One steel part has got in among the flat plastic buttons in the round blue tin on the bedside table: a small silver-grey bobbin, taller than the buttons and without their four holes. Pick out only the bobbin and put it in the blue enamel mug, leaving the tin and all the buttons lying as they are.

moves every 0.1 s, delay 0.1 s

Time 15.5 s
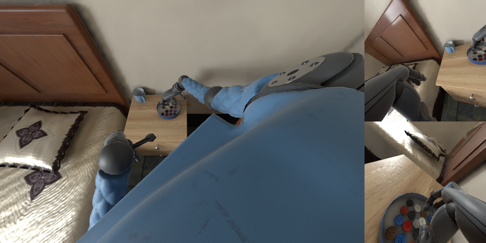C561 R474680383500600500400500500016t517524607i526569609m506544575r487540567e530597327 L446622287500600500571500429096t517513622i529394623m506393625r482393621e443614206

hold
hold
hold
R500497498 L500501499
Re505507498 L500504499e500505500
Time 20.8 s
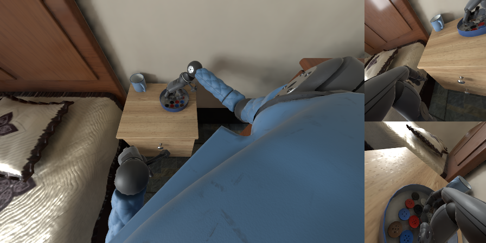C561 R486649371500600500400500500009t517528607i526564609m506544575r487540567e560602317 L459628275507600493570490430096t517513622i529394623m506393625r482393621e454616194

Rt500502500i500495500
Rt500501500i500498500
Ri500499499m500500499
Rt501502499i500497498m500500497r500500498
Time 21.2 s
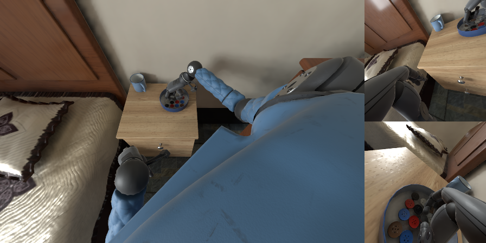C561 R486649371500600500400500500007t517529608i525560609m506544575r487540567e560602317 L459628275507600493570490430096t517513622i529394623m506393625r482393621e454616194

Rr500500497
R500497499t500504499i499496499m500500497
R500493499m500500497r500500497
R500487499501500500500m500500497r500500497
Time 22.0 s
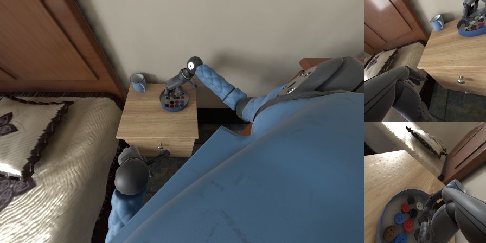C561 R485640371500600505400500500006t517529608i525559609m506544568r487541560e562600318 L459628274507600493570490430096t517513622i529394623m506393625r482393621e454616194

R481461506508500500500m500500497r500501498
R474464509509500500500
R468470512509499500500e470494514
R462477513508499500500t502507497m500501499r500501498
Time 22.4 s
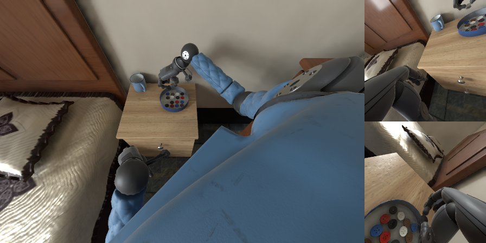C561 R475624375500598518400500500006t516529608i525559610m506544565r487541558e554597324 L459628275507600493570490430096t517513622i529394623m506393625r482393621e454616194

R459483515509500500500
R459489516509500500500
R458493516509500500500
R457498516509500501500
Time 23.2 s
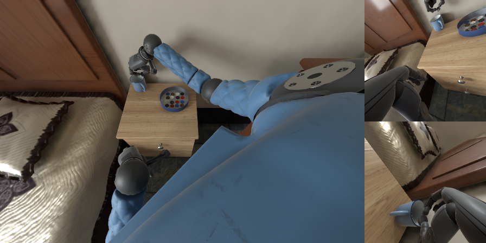C561 R439620391501591542400501500006t517529608i525559610m506545564r486542556e523588329 L459628274507600493570490430096t517513622i529394623m506393625r482393621e455616194

R482508506505500501500
R490506502
hold
R501500499501500500500
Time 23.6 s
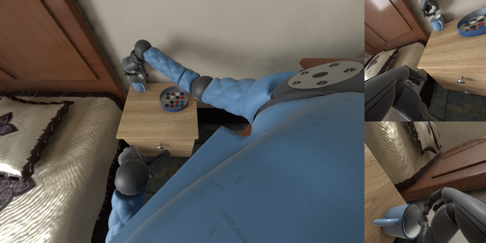C561 R432623393500588547400500500006t517529608i525559610m506545564r486542556e518586329 L459628274507600493570490430096t517513622i529394623m506393625r482393621e455616194

R501499499
hold
R499502500
R497510500
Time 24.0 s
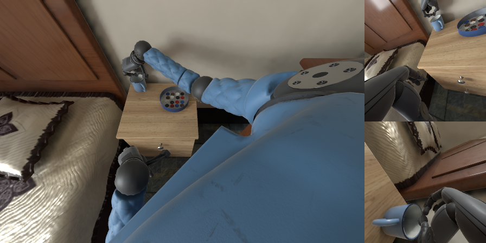C561 R432623394500588547400500500006t517529608i525559610m506545564r486542556e518586328 L459628274507600493570490430096t517513622i529394623m506393625r482393621e455616194

R497513500
R498510499
R500505499
hold
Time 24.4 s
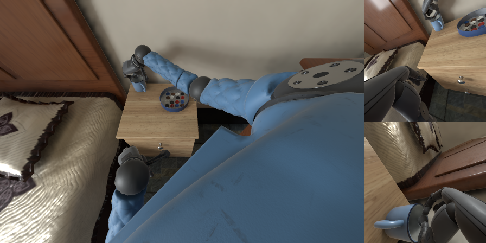C561 R431629394500588547400500500006t517529608i525559610m506545564r486542556e516586328 L459628274507600493570490430096t517513622i529394623m506393625r482393621e455616194

hold
hold
Rt501504499i500496498
Rt501500500i500499500
Rt500499500i500501500
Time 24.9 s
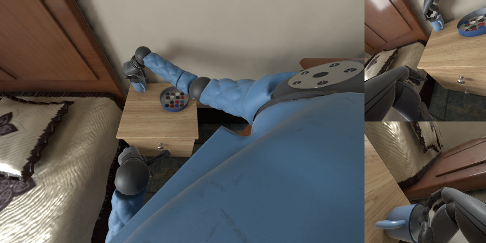C561 R431629394500588547400500500006t517529608i525559610m506545564r486542556e516586328 L459628274507600493570490429096t517513622i529394623m506393625r482393621e455616194

Rt500498500i500502500
Rt499497500i500503500
Rt500493501i501508500m500499504r500499504
Rt500495500i501508499m500500506r500499505
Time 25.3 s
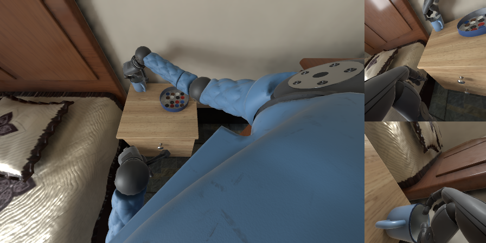C561 R431629394500588547400500500010t517527608i525562610m506545564r486542556e516586328 L459628274507600493570490429096t517513622i529394623m506393625r482393621e455616194

Rm500500506r500499505
Rt500500499m500500506r500499506
Ri500501500m500499505r500499505
R500494499m500499504
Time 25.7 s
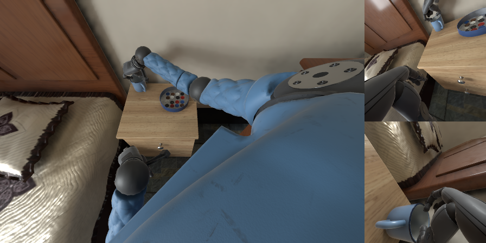C561 R431629394500588547400500500017t517523608i526569609m506544572r487541564e516586328 L459628274507600493570490429096t517513622i529394623m506393625r482393621e455616194

R500487498r500500502
R502477495
R504469491
R507465485
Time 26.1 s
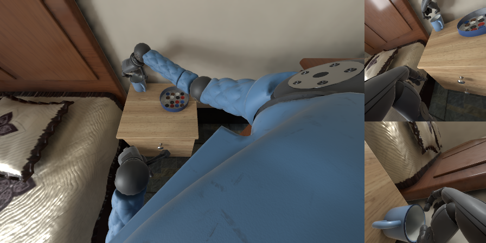C561 R432622393500588548400500500016t517523607i526569609m506544575r487540566e518586329 L459628274507600493570490430096t517513622i529394623m506393625r482393621e455616194

R510465479
R513468473
R515472468
R514478469
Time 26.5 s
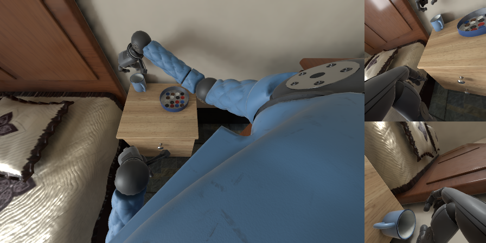C561 R436608383500588548400500500016t517523607i526569609m506544575r487540567e525590328 L459628274507600493570490430096t517513622i529394623m506393625r482393621e455616194

R511485474
R508492483e503506495
hold
R500498498
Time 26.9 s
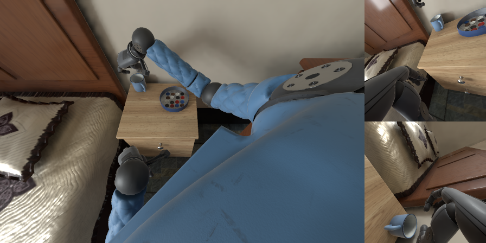C561 R441603374500588548400500500016t517523607i526569609m506544575r487540567e528593326 L459628274507600493570490430096t517513622i529394623m506393625r482393621e455616194

R500498499
hold
hold
hold
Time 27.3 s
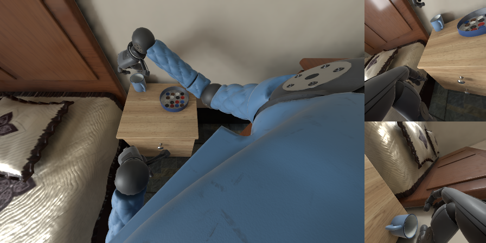C561 R441603374500588547400500500016t517523607i526569609m506544575r487540567e528593326 L459628274507600493570490430096t517513622i529394623m506393625r482393621e455616194

hold
hold
hold
hold
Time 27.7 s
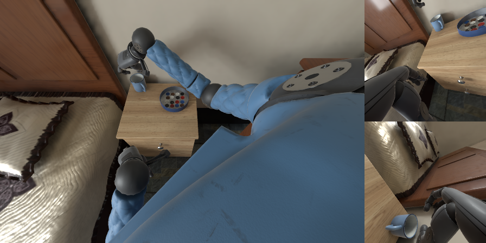C561 R441603374500588547400500500016t517523607i526569609m506544575r487540567e528593326 L459628274507600493570490430096t517513622i529394623m506393625r482393621e455616194

done
